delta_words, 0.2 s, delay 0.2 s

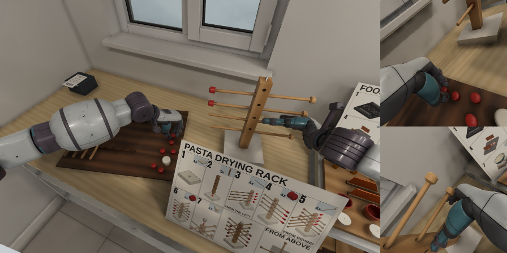R 315 490 474, -66 38 64, 74 46 49, 119, tips 21 -14 152, 30 130 153, 6 130 155. L -79 656 547, 0 100 0, -74 0 -67, 13, tips 21 -40 153, 33 -73 155, 9 -73 154. Base. Head 17 48. Camera 686, 0 74 67, 100 0 0

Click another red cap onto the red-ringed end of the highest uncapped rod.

R right 0 close 1t500500500i500500500m500499500 L right 1 up 23 tipnear 1 close 13t501491498i499504499m499504498 B500500500
